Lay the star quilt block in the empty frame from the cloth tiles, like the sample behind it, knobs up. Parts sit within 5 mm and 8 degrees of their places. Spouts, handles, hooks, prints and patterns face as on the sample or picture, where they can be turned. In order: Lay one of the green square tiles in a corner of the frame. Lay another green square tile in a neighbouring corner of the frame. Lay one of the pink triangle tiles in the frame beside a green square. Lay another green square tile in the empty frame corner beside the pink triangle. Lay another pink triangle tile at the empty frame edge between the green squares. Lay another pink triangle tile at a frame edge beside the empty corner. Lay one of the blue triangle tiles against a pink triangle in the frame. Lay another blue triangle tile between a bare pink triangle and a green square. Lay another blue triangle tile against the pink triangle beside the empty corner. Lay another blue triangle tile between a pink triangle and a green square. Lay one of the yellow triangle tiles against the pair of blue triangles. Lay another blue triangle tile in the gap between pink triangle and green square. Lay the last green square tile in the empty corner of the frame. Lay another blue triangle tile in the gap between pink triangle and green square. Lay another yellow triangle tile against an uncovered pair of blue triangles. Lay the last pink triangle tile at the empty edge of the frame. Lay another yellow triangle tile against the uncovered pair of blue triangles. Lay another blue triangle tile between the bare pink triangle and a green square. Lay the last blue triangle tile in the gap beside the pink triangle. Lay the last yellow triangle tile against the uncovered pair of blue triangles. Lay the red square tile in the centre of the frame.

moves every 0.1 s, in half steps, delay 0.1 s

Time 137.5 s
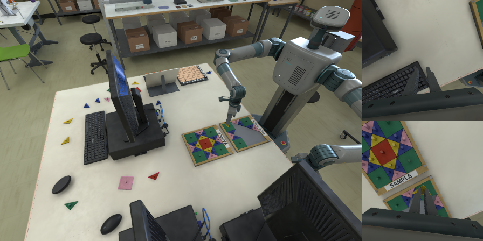C550 R581720431500600500522500598011e568646516 L645719333500600500497500600026e730646346

R556504464498454499500
R556508464498454499500
R556516464500454500500
R553524467500454500500
R544536474500454500500
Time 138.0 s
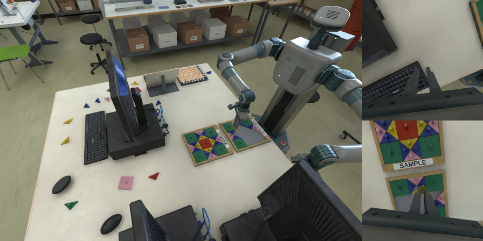C550 R593723423500600500488500599011e573648506 L645719333500600500497500600026e730646346

R530546482500456500500
R519546490500466500500
R508538497497478501500
R504522501
R501510503
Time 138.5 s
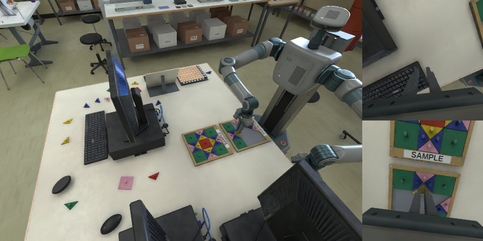C550 R597731420500600499466501594011e575653503 L645719333500600500497500600026e730646346

R501500503500498500500
hold
hold
hold
R501508503500502500500
R499516502
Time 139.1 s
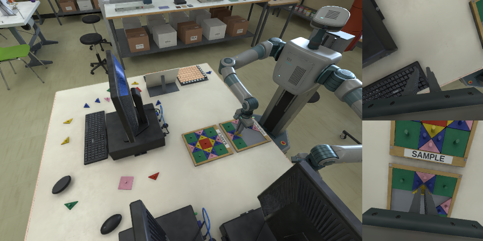C550 R597732420500600500465500594011e575654503 L645719333500600500497500600026e730646346

R497518501
R496512500
R496506500500500500500
hold
hold
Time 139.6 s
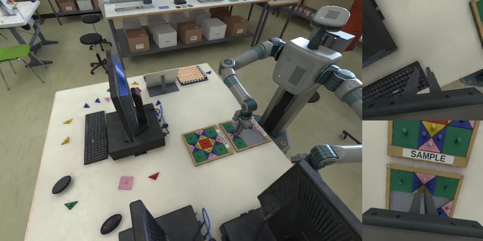C550 R596735420500600500465500594011e576655502 L645719333500600500497500600026e730646346

hold
R501498503500500500510
R501498503500500500506
hold
hold
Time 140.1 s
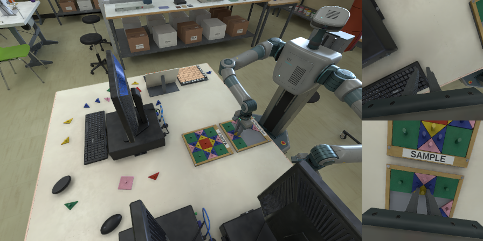C550 R596735420500600500465500594017e576655502 L645719333500600500497500600026e730646346

R501494503 L501494503
R499474504 L501480503
R496448509500504500500 L501460503
R482426530500508500500 L501446503
R468420556500514500509 L501444503
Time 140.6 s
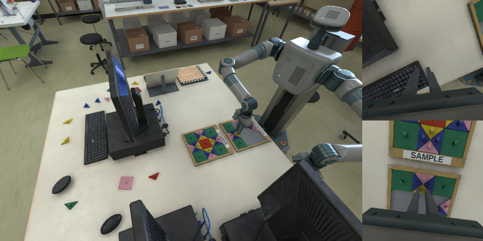C550 R595728421500600500467500594017e574651504 L646714333500600500497500600026e730645346

R449434585500518500500 L501458503
R438454603500520500500
R432476611501520498500
R431486615500520500500e461486614
R431494615500520500500
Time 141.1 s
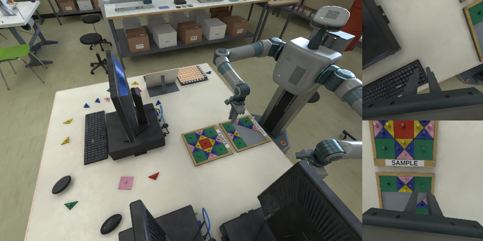C550 R582719441500600499480501598026e565646525 L646710333500600500497500600026e730643346

R431496615500520500500
R439498605501520498500
R446498591503518499500
R467500560
R484500532502506501500
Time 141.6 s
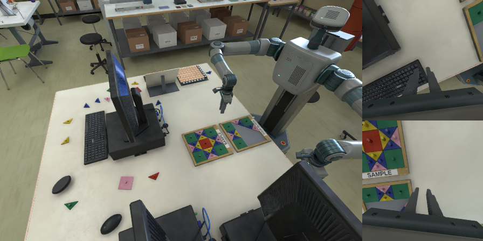C550 R570719462501600500494500600026e561645546 L646709334500600500497500600026e730644346

hold
hold
hold
hold
B502499504
B510498516
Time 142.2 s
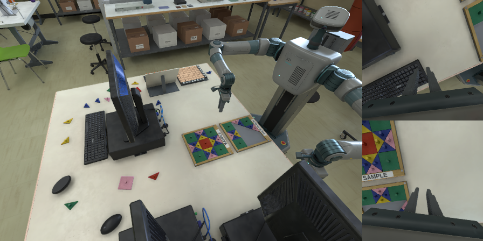C550 R569719462500600500494500600026e561645547 L646709333500600499497500600026e731644346

L499498502 B520496534
B530494550
B537492560
B541492565
B540492566
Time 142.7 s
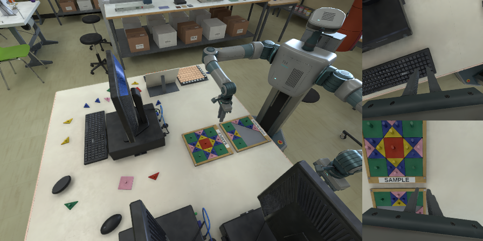C550 R566719431500600500476500597026e542645512 L664710318500600500479500598026e746644345

B536493561
B530494551
B521496536
B510498518
hold
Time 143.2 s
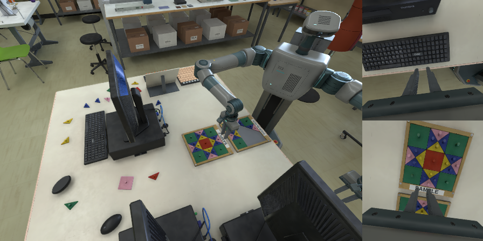C550 R568719402500600501461499592026e531645479 L684710307500600500463500593026e760644348

hold
R499498502
hold
hold
hold
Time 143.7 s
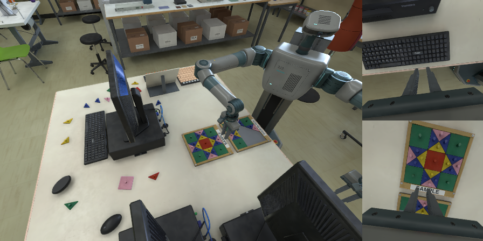C550 R568719403500600500461500592026e531645480 L684710307500600500463500593026e759644348

hold
R482498532500506500500
R460498562500514500500
R438500592500520500500
R427498607500522500500
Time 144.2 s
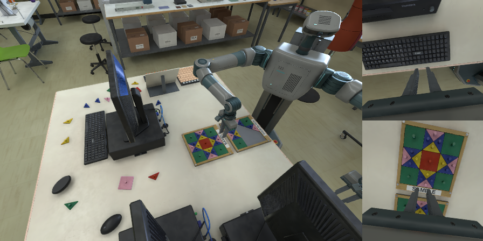C550 R563719411500600500466500594026e528645488 L684710307500600500463500593026e759644348

R422498612500522500500
R417498612500520500500
R414500609500520500500e479498624
R410500607500520500500e486496623
R409498607500522500500e492496619 L499498502
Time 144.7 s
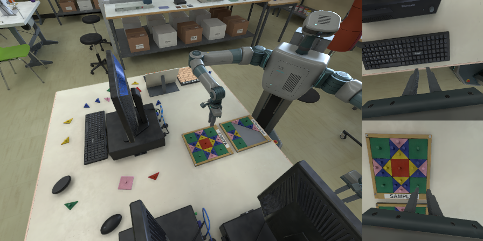C550 R545719433500600500481500598026e522645515 L684710308500600499463500593026e759644348

R407498604500522500500e497500614
R404498601500522500500e504502608
R403498598502520501500e508502599
R400498595502520501500e510500592
R396498593502520501500e513500584
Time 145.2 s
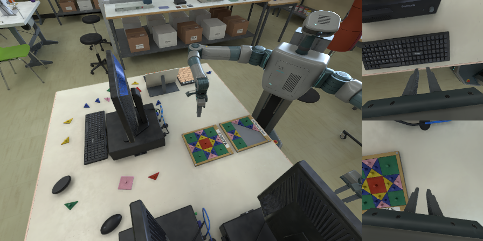C550 R525719454500600500497500600026e523645539 L683710308500600499463500593026e759644348

R393500590500522500500e514502576
R392500588500522500500e514502565
R391500585499522502500e514502554
R390498582501520503500e512500543
R387498579501520503500e510502531
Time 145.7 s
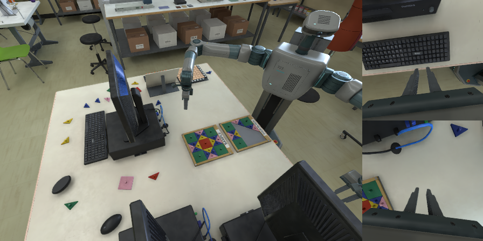C550 R502719472501600499512500599026e526645554 L683710308500600499463501593026e759644348

R386498577502522501500e506500519
R383498573500522500500
R381498571499522502500
R380502568501520503500
R380510564501520503500
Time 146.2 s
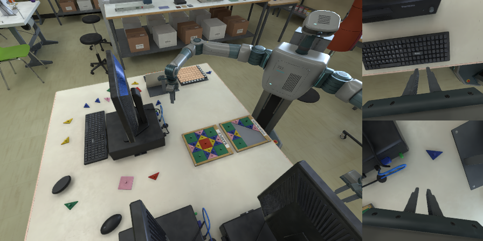C550 R477719487501600499527500596026e526645556 L683709308500600499463501593026e759644348

R382526558501520503500
R386540553501522503500
R399550545501522503500
R418548535501520503500
R449534521501514503500
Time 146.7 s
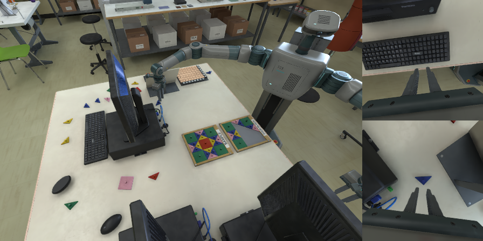C550 R454727498502600500542500591026e524649545 L683710308500600499463501593026e759644348

R475516510
hold
hold
hold
hold
